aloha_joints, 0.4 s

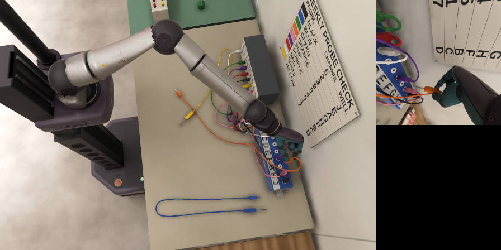R joints -3 73 -45 61 61 4 -76, 759 -323 190, 7 -76 -65, 100 10 -1, 2, tips 15 34 124, 16 57 126, 7 45 62, -10 43 56, -22 42 51. Torso joints 840. Base. Camera 422 -491 1168, 0 33 -94, 99 -14 -5
[-0.056, 1.277, -0.787, 1.071, 1.071, 0.076, -1.320, 0.02, 0.015, 0.034, 0.124, 0.016, 0.057, 0.126, 0.007, 0.045, 0.062, -0.010, 0.043, 0.056, -0.022, 0.042, 0.051, 0.840, 0.000, 0.000, 0.000]

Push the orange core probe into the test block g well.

[-0.050, 1.280, -0.774, 1.068, 1.069, 0.065, -1.326, 0.00, 0.018, 0.059, 0.114, 0.021, 0.033, 0.114, 0.007, 0.045, 0.062, -0.010, 0.042, 0.056, -0.021, 0.042, 0.051, 0.840, 0.000, 0.000, 0.000]
